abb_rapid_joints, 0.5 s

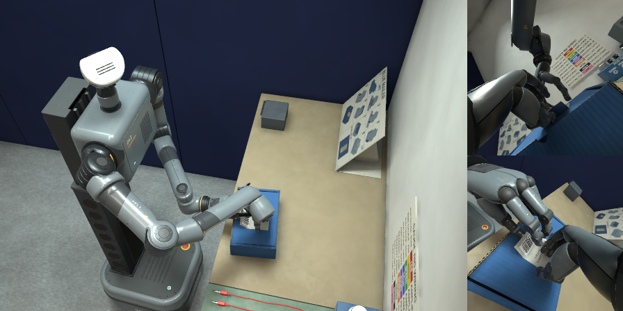R joints 61 40 -70 86 94 -60 -49, 562 -36 898, 3 -14 -99, -15 98 -14, 31, tips 16 23 123, 26 70 124, 6 71 124, -15 71 121. L joints -4 8 -53 103 86 57 -96, 503 -29 916, 86 13 -49, -49 2 -87, 33, tips 17 -20 123, 26 -70 125, 6 -69 124, -13 -40 66. Torso joints 729. Base. Camera 760 -942 2406, -19 61 -77, 96 27 -2
T_ROB_R: MoveAbsJ [61.5,40.2,-70.2,86.1,94.0,-60.1,-49.3], vmax, fine, tool0;
T_ROB_R: g_MoveTo 31.2;
T_ROB_R: Set_thumb [16.5,22.5,123.3];
T_ROB_R: Set_index [25.6,69.6,123.9];
T_ROB_R: Set_middle [5.6,70.8,123.9];
T_ROB_R: Set_ring [-14.7,70.7,121.1];
T_ROB_L: MoveAbsJ [-4.0,7.5,-53.3,103.4,85.6,57.4,-95.9], vmax, fine, tool0;
T_ROB_L: g_MoveTo 33.1;
T_ROB_L: Set_thumb [17.1,-20.0,123.1];
T_ROB_L: Set_index [25.6,-69.8,125.0];
T_ROB_L: Set_middle [5.6,-69.5,124.4];
T_ROB_L: Set_ring [-13.1,-40.2,66.2];
Set_torso [728.9];
Set_base [0.0,0.0,0.0];

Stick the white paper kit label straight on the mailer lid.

T_ROB_R: MoveAbsJ [61.3,39.4,-70.8,84.8,93.6,-60.0,-49.4], vmax, fine, tool0;
T_ROB_R: g_MoveTo 37.6;
T_ROB_R: Set_thumb [16.6,22.5,123.3];
T_ROB_R: Set_index [26.7,81.2,126.2];
T_ROB_R: Set_middle [5.6,71.9,126.0];
T_ROB_R: Set_ring [-15.2,70.6,121.2];
T_ROB_L: MoveAbsJ [-6.8,8.0,-55.8,105.8,83.8,58.9,-96.6], vmax, fine, tool0;
T_ROB_L: g_MoveTo 25.2;
T_ROB_L: Set_thumb [15.9,-27.6,123.3];
T_ROB_L: Set_index [25.6,-70.1,124.6];
T_ROB_L: Set_middle [5.6,-69.6,124.4];
T_ROB_L: Set_ring [-13.3,-40.2,65.9];
